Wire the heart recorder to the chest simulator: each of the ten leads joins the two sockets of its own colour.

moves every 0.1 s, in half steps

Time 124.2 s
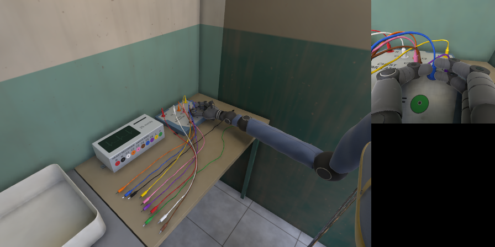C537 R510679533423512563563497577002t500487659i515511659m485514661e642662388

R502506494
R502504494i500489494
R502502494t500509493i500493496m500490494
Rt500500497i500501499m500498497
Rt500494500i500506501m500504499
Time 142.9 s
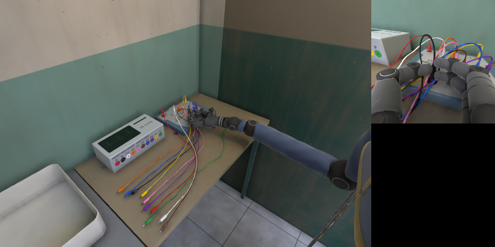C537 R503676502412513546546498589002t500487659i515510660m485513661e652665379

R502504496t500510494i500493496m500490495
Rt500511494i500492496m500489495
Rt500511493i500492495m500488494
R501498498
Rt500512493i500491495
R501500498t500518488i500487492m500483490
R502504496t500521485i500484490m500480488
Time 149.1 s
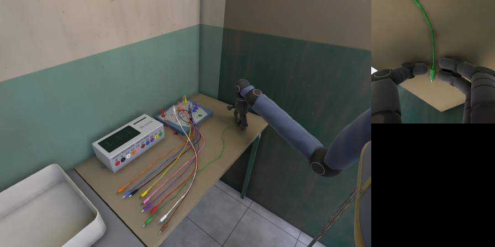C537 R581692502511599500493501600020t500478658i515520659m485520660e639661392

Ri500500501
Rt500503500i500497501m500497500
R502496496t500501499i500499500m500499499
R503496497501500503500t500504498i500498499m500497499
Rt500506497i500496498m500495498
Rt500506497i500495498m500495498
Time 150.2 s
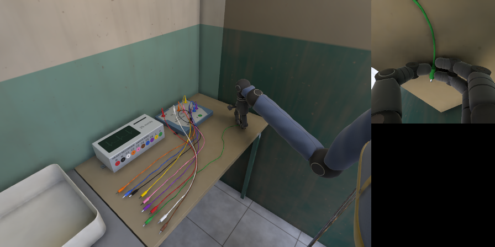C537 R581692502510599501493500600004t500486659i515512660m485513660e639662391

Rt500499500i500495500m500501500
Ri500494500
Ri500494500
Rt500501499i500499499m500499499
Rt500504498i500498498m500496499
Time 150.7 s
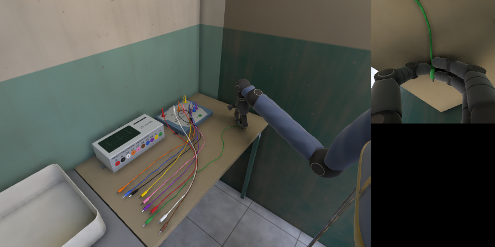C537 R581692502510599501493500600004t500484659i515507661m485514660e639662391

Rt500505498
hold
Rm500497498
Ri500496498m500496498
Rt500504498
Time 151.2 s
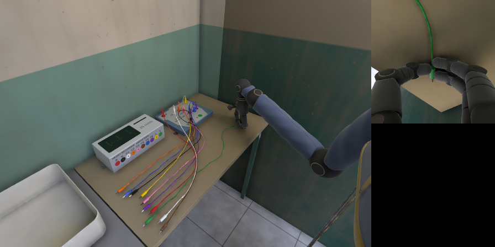C537 R581692502510599501493500600002t500486658i515508660m485513661e639662391

hold
R499494497t500505497i500495497m500495497
R499484497t500506497
R501470498m500494497
R501452498508498501500t500507497i500494497
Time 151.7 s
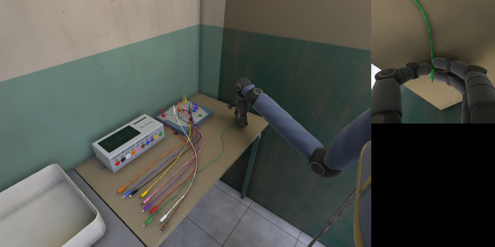C537 R581689502510599501493500600002t500486659i515508660m485513660e639661392

R502438496518494503500t500507496
R503432493539488510500t500508496m500493497
R503428493556482517500i500493496m500493496
R496430494562484523500
R481434499561490531500t500509495i500492496m500492496
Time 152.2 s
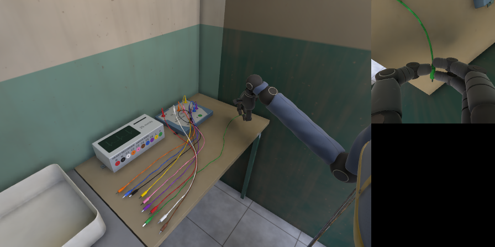C537 R580672502498592539485461591002t500486659i515508661m485513661e663663385

R464448503552498541500
R450462505541502552500t500510494i500491495m500491495
R440472508532502559500e560494460
R436478508526504563500t500511493i500490494m500490494
R434480508517502563500
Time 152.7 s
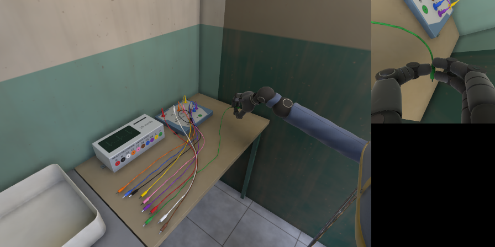C537 R566661505463563569513430570002t500486659i515507661m485513661e688659382

R434484508509498562500e456528417
R435486510502494559500e465514458
R436490515494490556500
R435494516485486552500
R435502516479484550500
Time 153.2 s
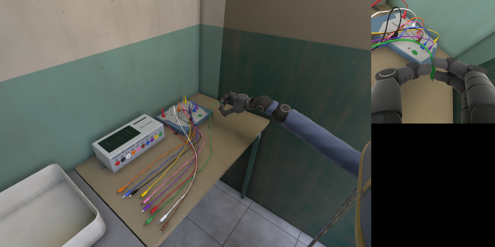C537 R547657508434537565542446573002t500486659i515507661m485513660e677663372

R437516515475486550500
R439530516471486551500
R446542517466486551500
R449548518463488548500
R448546522473492534500
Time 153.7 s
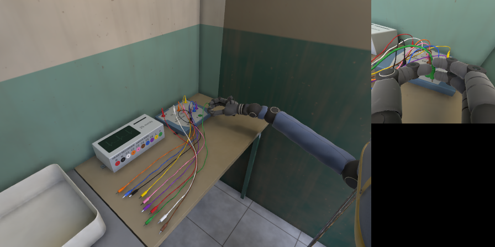C537 R530666513414517548547491588002t500486659i515507661m485513660e664664378

R443538524486496518500
R447526524
R456514519497500501500
R475502509
hold
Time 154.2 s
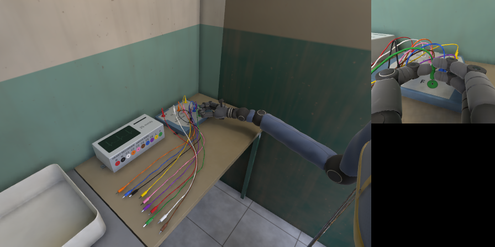C537 R518672519412512545546501589002t500486659i515507661m485513660e652664385

hold
hold
Rt500512493i500490494m500489495
R500500500499500502500t500514491i500488493m500487493
R500504500t500515491
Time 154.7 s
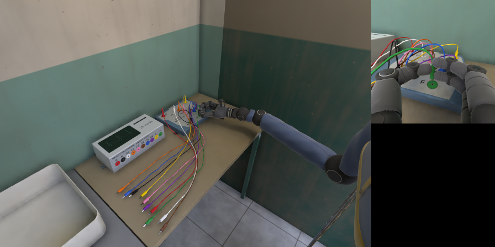C537 R518673519412512545546501589001t500486659i515507661m485512661e652664385

R500506500497500501500
R501508498i500488493
R502506496
R502506496
R502510496
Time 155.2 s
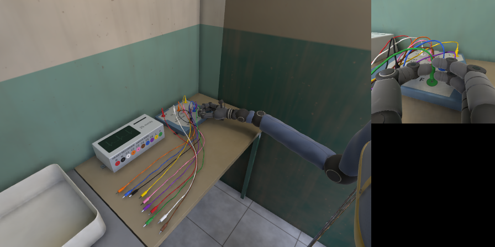C537 R518675520412512545546502589001t500486659i515507661m485513661e652663385

R502512496
R502510496
R502510494
R502512494
R502514496
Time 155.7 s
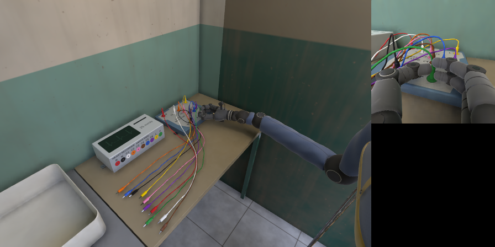C537 R519677520412512545546502589001t500486659i515507661m485513661e652664385

R502514496
R502516496
R502516496
hold
R502516496
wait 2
R502510496
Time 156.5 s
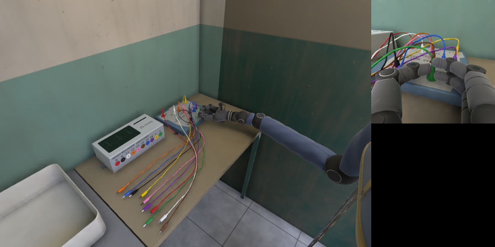C537 R519678520412512545546502589001t500486659i515507660m485513661e651663385

R502502496t500516490i500487493m500487493
R502500496t500512492i500492494m500490494
Rt500503496i500501498m500497497
Rt500496499i500510499m500504499
Rt500494500i500511500m500506499
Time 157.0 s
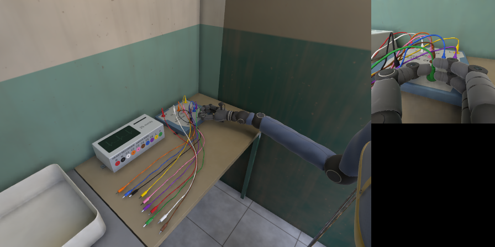C537 R519678519412513545546502589004t500485658i515510659m485513660e652664385

Rt500494501i500510501m500506500
Ri500504501
Rt500499500m500503501
hold
Rt500501500
hold
Rm500499500
hold
Rt500498500i500502500m500501500
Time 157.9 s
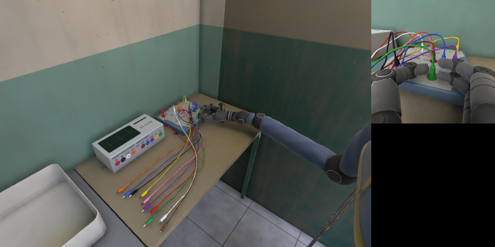C537 R519678519412513545546502589016t500481659i515518660m485519660e652664384

R506494496
R512490492
R522480488
R531468482
R536446476498500495500
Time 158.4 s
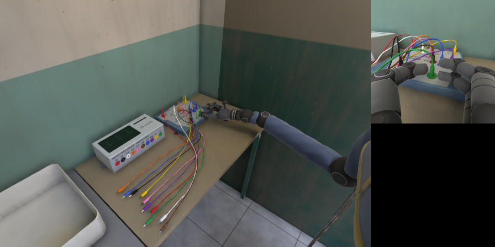C537 R524674517412513545546502589019t500479659i515520660m485520660e656664382

R536424470495500491500
R528408453495500487500
R513404432493500484500
R490410407492500484500
R469424392492498484500
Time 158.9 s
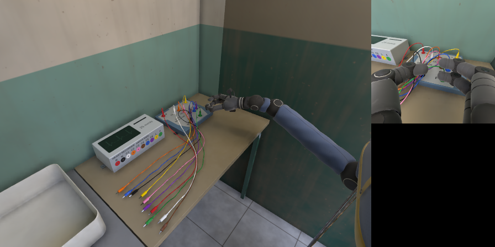C537 R527651499415528544547502588019t500479659i515520660m485520660e663665375

R429448410508482490500
R389474448529462499500
R370484470539450505500
R371484473540446508500
R376476464540446512500
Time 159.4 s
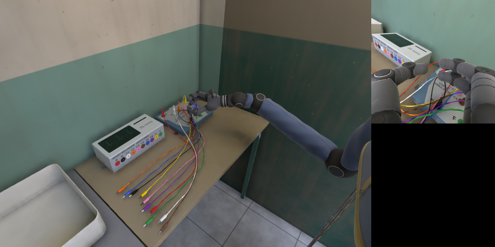C537 R497644486404519518513475596019t500479659i515520660m485520660e655662391

R386468457541448515500
R396460448542450519500
R407454449541452521500
R414446445539452525500
R421440446539452527500
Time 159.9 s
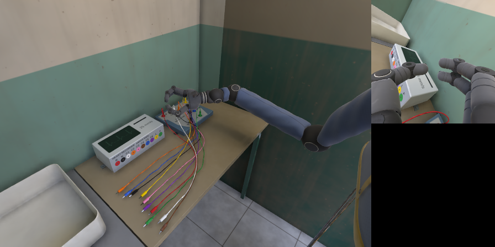C537 R471632472402502478482440578019t500479659i515520660m485520660e639651417

R430436443538454529500
R436426439539454531500
R448422437538456533500
R451416435538458533500
R456418428537460530500
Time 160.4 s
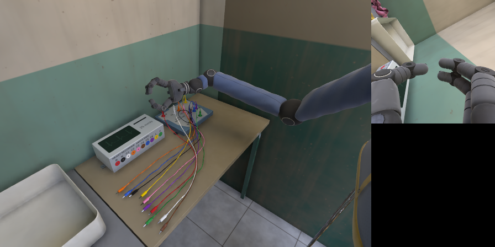C537 R455613455420491441479411542019t500479659i515520660m485520660e618632441

R459420420541460528500
R462430409544460525500
R463440396549460522500
R465458386553462518500
R470478384555464514500e405398526
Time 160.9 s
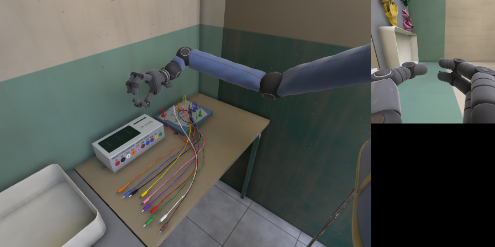C537 R445599428446510417491401494019t500479659i515520660m485520660e596607455

R478498381556464510500e410408513
R483518383558468507500
R488532387559470505500
R496542394557472504500e440418508
R504550402554472505500e453412515
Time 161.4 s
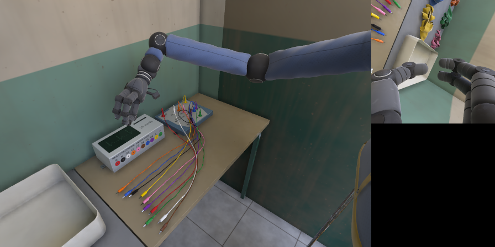C537 R442609398468552421505417444019t500479659i515520660m485520660e577587458

R510560407556474506500e452424506
R516568407558474507500e450432497
R523574412557474508500e451434493
R531578420556472510500e455452484
R542584424556472512500
